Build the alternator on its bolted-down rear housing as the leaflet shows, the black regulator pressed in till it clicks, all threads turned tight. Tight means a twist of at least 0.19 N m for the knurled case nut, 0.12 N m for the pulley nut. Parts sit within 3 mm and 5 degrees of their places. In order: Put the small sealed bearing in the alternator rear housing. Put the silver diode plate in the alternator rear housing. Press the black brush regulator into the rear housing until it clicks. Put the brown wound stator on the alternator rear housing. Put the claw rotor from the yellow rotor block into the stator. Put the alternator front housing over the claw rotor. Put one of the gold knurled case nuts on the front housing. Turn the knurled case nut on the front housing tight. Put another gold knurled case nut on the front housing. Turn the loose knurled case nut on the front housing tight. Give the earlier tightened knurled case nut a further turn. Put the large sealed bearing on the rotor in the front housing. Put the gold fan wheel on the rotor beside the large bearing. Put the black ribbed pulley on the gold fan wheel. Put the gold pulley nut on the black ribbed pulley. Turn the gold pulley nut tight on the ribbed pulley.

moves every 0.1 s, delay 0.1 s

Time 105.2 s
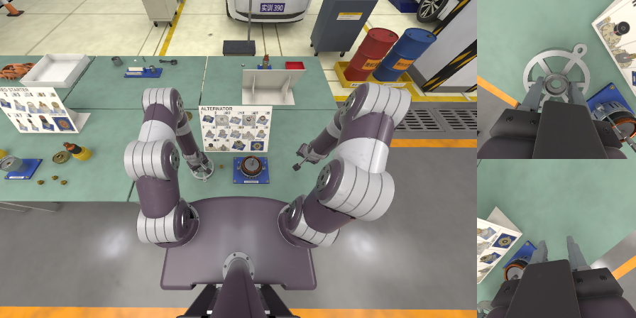C562 R582678346515592536581510442041e566558307 L453701346500598519589492545051e454575329 E500562

L550465502504544505500
L550466501502544505500
L551466501502545506500
L552468502502544506500
L553472502501542505500
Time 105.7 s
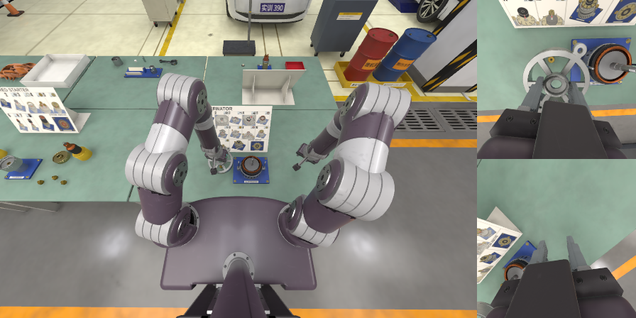C562 R582678346515592536581510442041e566558307 L481683347506598521593502463051e472560318 E500562

L548478503499537505500
L542484503496530506500
L542488504494527507500
L546492505492528507500
L549496507491528506500
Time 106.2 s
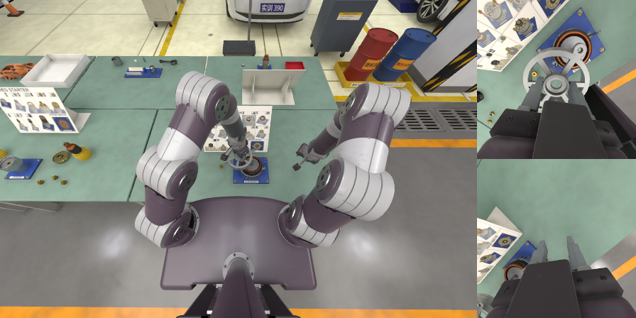C562 R582678346515592536581510442041e566558307 L506676349503600507555504416051e485559314 E500562

L541501508494521504500
L529505507497513502500
L514512504499506500500
L503517501
L498517499
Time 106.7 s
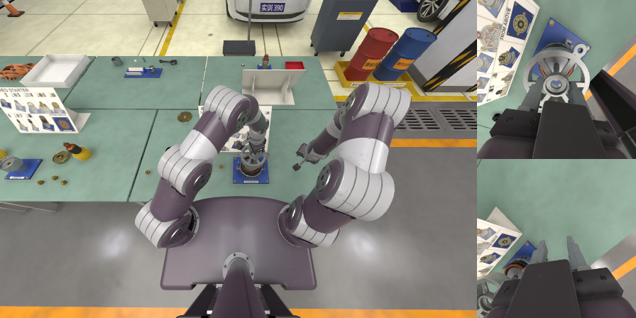C562 R582678346515592536581510442041e565558307 L519682352500600500535500406051e494569317 E500562

L498513499501500500500
L499506499
hold
hold
hold
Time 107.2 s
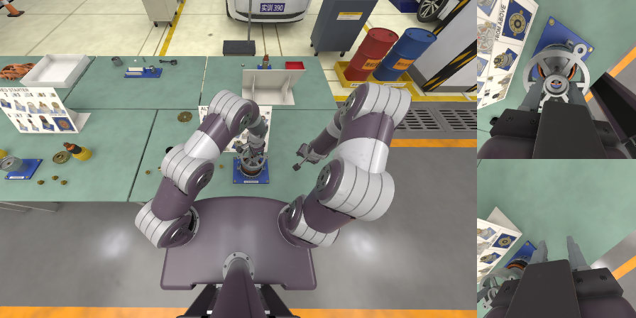C562 R582678346515592536581510442041e566558307 L519686352500600501535501406051e495572318 E500562

hold
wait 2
L498504499
L498511499499501499500
L498518498
L499520499500500500500
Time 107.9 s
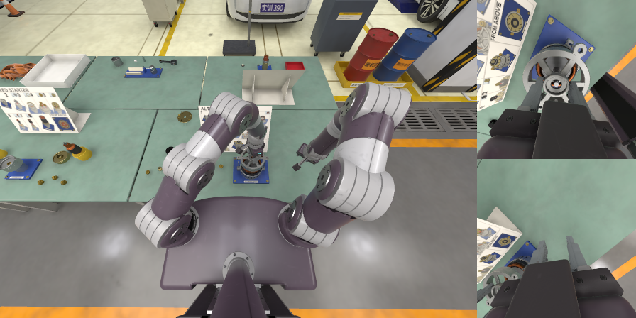C562 R582678346515592536581510442041e566558307 L519691352500600499534499406051e495576320 E500562

L499516499
L499510499
L499507499
L498508498
L499509499
